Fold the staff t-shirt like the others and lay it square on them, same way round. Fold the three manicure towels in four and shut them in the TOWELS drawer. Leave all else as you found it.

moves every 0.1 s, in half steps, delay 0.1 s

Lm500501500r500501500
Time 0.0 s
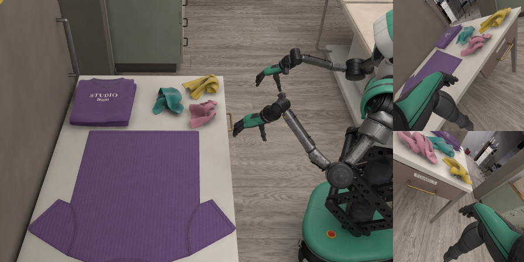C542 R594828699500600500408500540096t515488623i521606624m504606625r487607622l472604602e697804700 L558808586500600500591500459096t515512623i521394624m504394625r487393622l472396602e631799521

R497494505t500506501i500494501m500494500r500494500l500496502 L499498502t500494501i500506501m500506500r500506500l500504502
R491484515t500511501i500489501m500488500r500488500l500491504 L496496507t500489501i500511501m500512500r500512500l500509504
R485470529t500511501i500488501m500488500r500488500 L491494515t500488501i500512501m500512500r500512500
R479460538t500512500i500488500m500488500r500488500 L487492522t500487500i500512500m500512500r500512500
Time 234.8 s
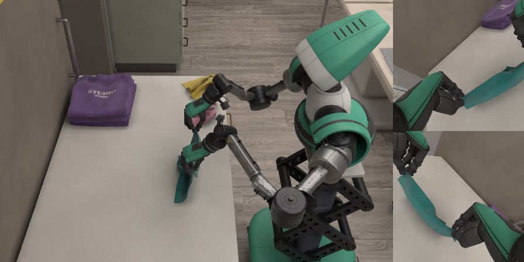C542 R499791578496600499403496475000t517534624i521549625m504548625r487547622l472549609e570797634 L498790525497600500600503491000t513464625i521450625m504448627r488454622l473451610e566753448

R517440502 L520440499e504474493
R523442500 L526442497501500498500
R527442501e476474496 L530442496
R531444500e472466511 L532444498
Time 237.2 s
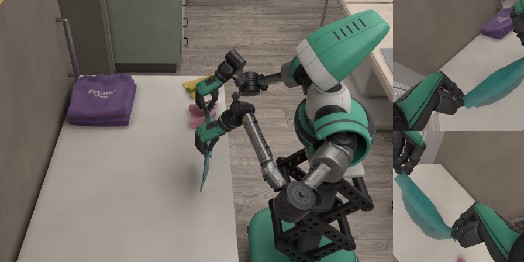C542 R510767578497600499403496475000t517534624i521549625m504548625r487547622l472549609e558781637 L510767524497600500600503491000t513464625i521450625m504448627r488454622l473451610e568744445

hold
hold
hold
hold
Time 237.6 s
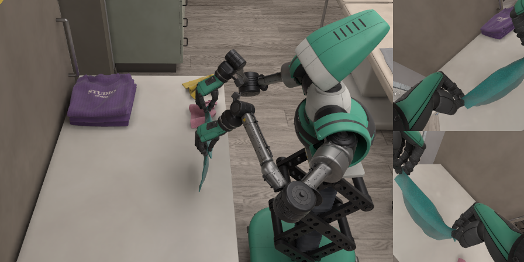C542 R510767578497600499403496475000t517534624i521549625m504548625r487547622l472549609e558781637 L510767524497600500600503491000t513464625i521450625m504448627r488454622l473451610e568744445

hold
hold
hold
hold
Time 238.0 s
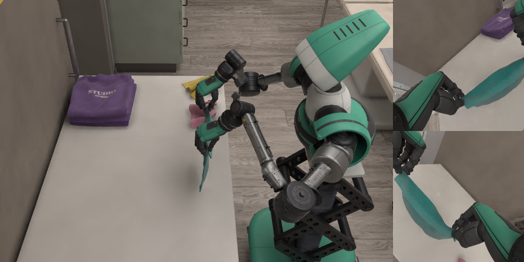C542 R510767578497600499403496475000t517534624i521549625m504548625r487547622l472549609e558781637 L510767524497600500600503491000t513464625i521450625m504448627r488454622l473451610e568744445

hold
hold
R496498501 L496498501
R473500501e494480516 L473498501
R444500500e489458528 L446500499
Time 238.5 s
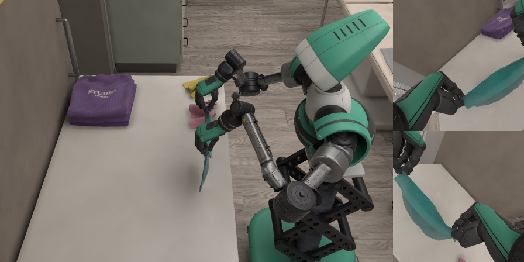C542 R510767578497600499403496475000t517534624i521549625m504548625r487547622l472549609e558781637 L510767524497600500600503491000t513464625i521450625m504448627r488454622l473451610e568744446

R414502502e484452519 L416502501
R397502502e480462495 L397502502
R397504502e478472479 L397504500
R407504499 L407504499
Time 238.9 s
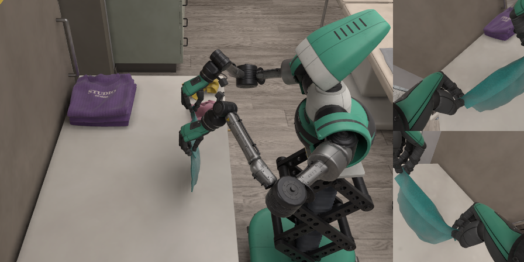C542 R494767578497600499403497475000t517534624i521549625m504548625r487547622l472549609e555772640 L493767524498600500600502491000t513464625i521450625m504448627r488454622l473451610e562744451

R419506500500500502500 L421504500
R432506501 L432506501501500504500
R442508500 L442508500
R452508500 L452510500
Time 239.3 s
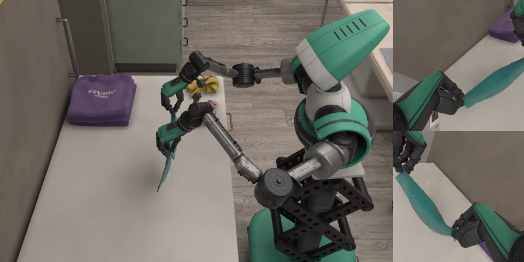C542 R476768579498600499403497475000t517534624i521549625m504548625r487547622l472549609e550768634 L476768524498600500600502491000t513464625i521450625m504448627r488454622l473451610e555744459

R465510501 L465510501
R475512500e496504485 L475510500
R485516500 L485514500e499498502
R496522499 L496520499
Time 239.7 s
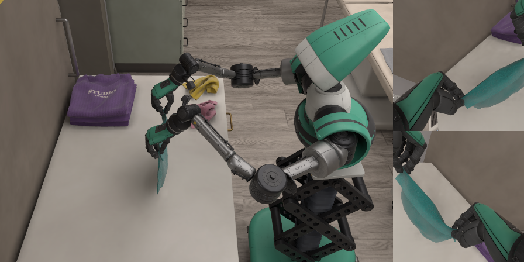C542 R468770579497600499403497475000t517534624i521549625m504548625r487547622l472549609e549766631 L467770524497600501600503491000t513464625i521450625m504448627r488454622l473451610e552745464

R512536499 L512536499
R525554500 L525556500
R532562502 L533562500
R535558501501500498500 L535558501
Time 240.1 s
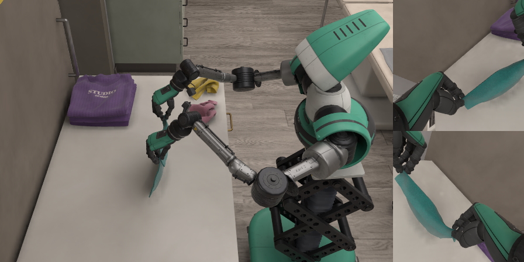C542 R469778578497600499403496475000t517534624i521549625m504548625r487547622l472549609e551772632 L469778524497600501600503491000t513464625i521450625m504448627r488454622l473451610e554748461

R539554500 L539554500500502498500
R543550499499500496500 L543550499499500496500
R545548499 L546548501499500496500
R547546498501500496500 L548546500499500496500
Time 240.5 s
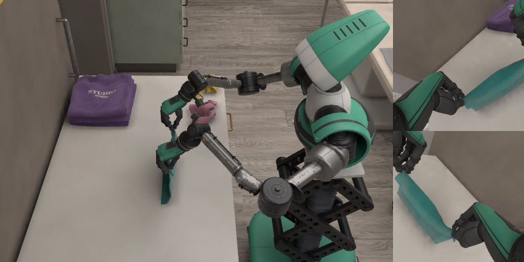C542 R478790579498600499403498475000t517534624i521549625m504548625r487547622l472549609e557781637 L477790524498600500600502490000t513464625i521450625m504448627r488454622l473451610e558753456

R548546500 L547546498499500496500
R548544500501500496500 L548546500499500496500e520508480
R548546500 L548546500499500496500
R548544500501500498500 L548544500499500496500
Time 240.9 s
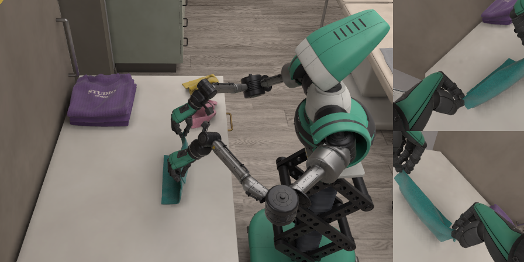C542 R488800578500600500403500475000t517534624i521549625m504547625r487547622l472549609e564787641 L487800524500600500600500490000t513464625i521450625m504449627r488454622l473451610e563756452

R548544500501500498500 L548544500
R547544498501500496500 L547544498501500496500
R549544500 L549544500
R549542500501500496500 L549544500499500496500
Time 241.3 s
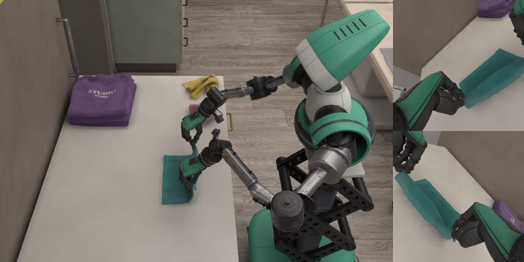C542 R498810578502600500403502475000t517534624i521549625m504547625r487547622l472549609e571792645 L498810524502600500600498490000t513464625i521450625m504449627r488454622l473451610e567759449

R549542500500500494500 L549542500499500494500
R548540500500500494500 L548540500499500494500
R539532500501500496500e522506515 L541534500499500494500
R529522499501500496500 L529524499
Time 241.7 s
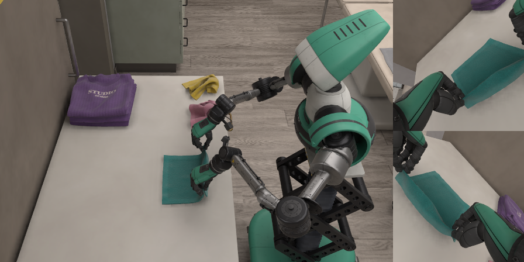C542 R509819578506600501403506475000t517534624i521549625m504547625r487547622l472549609e579796648 L508819524505600499599495490000t513464625i521450625m504449627r488454622l473451610e571762446

R516512500 L514512498
hold
hold
hold
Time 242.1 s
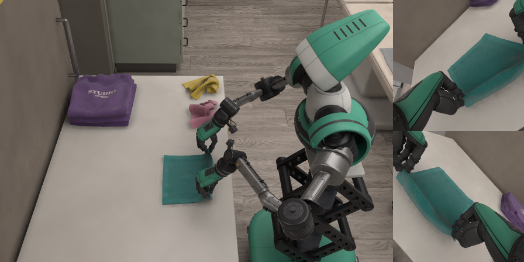C542 R513822578507600501403508475000t517534624i521549625m504547625r487547622l472549609e581796650 L512822524507600499599493491000t513464625i521450625m504449627r488454622l473451610e573763445

hold
R491492498501500498500 L493492498501500496500
R483484496504500491500 L484484496499500490500
R470476495505500486500 L471476493498500484500e478482512
R462474495506500482500 L463474493499500480500e471480518
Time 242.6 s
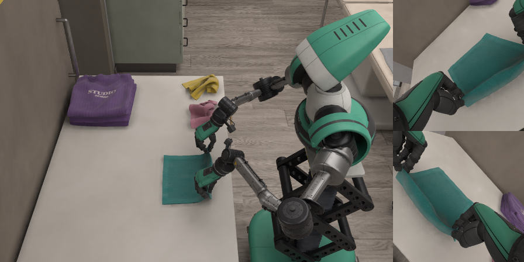C542 R511821578510599502404511475000t517534624i521549625m504547625r487547622l472549609e578796648 L511821523510599499599490491000t513464625i521450625m504449627r488454622l473451610e571762446

R458480496507500480500 L459478494499500480500
R458490496507500478500 L457488494498500478500
R456496497507500478500 L454496497498500476500
R452500498507500478500 L451500500498500476500
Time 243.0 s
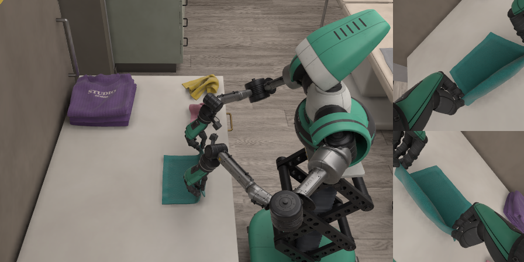C542 R503817577525597507406526476000t517534624i521548625m504547625r487547622l472549609e567791640 L503817522525597497596474491000t513464625i521450625m504449627r488454622l473451610e565759451

R450504498506498476500 L449502501498500476500
R451506500506498476500 L451504502498500476500
R454510499507500478500 L455510501498500478500
R461514500507500480500e462456456 L459514500498500478500
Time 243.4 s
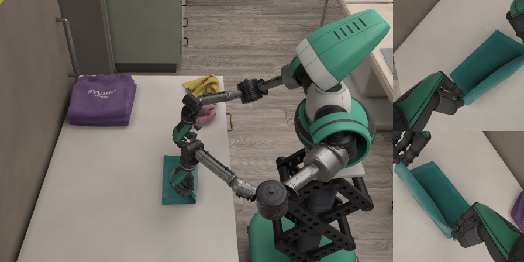C542 R493817577542590511413543477000t516534624i521548625m504547625r487547622l472549609e557784629 L493817522543590496590457491000t514465625i521451625m504449627r488454622l473451610e556759462

R465524499507500480500e464450458 L463522499499500480500
R466532503506500482500e471454450 L465532501499500482500
R472530503505500486500 L473532499498500484500
R484524502504500491500 L484524500497500488500
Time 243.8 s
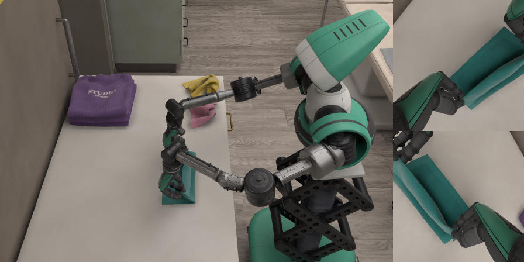C542 R485822577555582515421557479000t516534624i521548625m504547625r487547622l472549609e550774618 L485822522557582495582443491000t514465625i521451625m504449627r488454622l473451610e548761475

R494514501503502495500 L491514498
R498504500 L498504499
hold
hold
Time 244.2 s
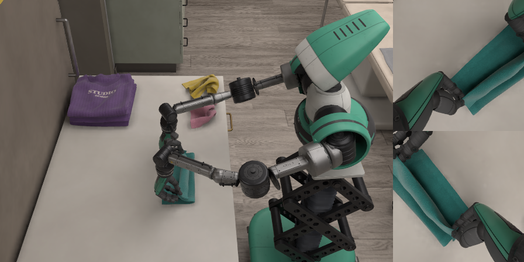C542 R483825577560579516424562481000t516534624i521549625m504547625r487547622l472549609e548770612 L483825522561579494578438492000t514465625i521451625m504449627r488454622l473451610e546761482

R502498501t504540479 L502498500
R505496503t503533485i498485492m501495496r499505501l499504501 L504496499t505467484i498516492m501509494r499494501l498495501
R507496502t500509496i500509501m500512499r499517501l498517502 L506494499t503492496i500495500m500492498r499486501l497484502
R506496500t499487501i500522501m500523502r498529502l499525500 L506494500t501515500i500478501m500478499r499475502l499473500
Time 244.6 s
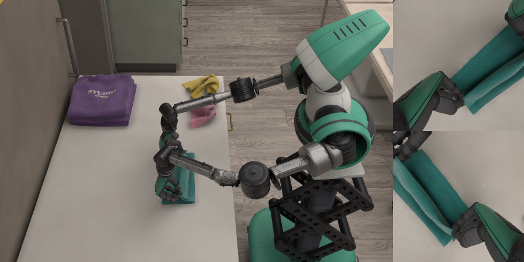C542 R483825577559579516423561481000t516534624i521549625m504548625r487548622l472550610e548771613 L483825522561579494579439492000t514465625i521450625m504448627r487452622l472450610e546761481

R504494501t499479501i500525500m500526501r501520500l501523499 L506496500t501521501i499475500r500477500l501476499
R504494501t499478502i500521499m500519500r502509498 L506496499t501523501i499478499m500484500r501485499l502486498
R504496501t500490500i500510499r502505498l502507499 L506496499t500510500i500490499m500492500r501492498l501494499
R504496501t500498500i500502500 L504496499t500502500l501498499
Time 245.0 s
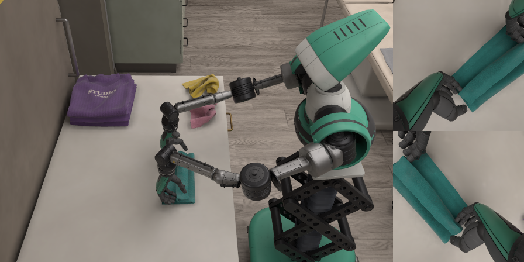C542 R485824578559579516423561481041t515519625i521575626m504574626r487573623l471577610e549772614 L484824522561579494579439492040t515482625i521426626m504427626r487426623l472423610e547761480

R507496502r500504500 L504496501t500499500m500499500
R507496502 L504494501i500501500
R506496500m500499500 L506494500
R504496501
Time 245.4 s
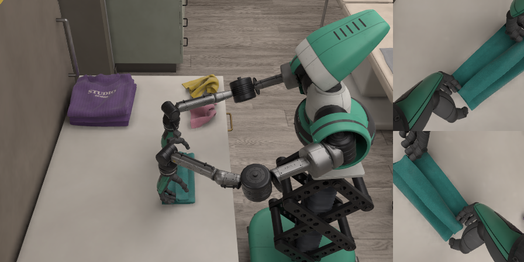C542 R486823578559579516423561481046t515516625i521577626m504578625r488577622l473580609e549773616 L485823522561579494579439492046t515484625i521423625m504423626r487423622l473421609e547761479

L504498499
hold
R500498500
hold
